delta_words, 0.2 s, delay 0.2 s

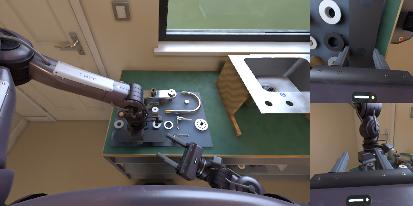R 35 459 159, -86 -19 47, 48 0 88, 65. L -69 604 258, 0 100 1, -1 1 -100, 57. Base. Head 0 53. Camera 645, 0 80 60, 100 0 0

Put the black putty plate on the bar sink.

R right 0 L right 9 up 66 away 13 ccw 1 close 10 B500500500
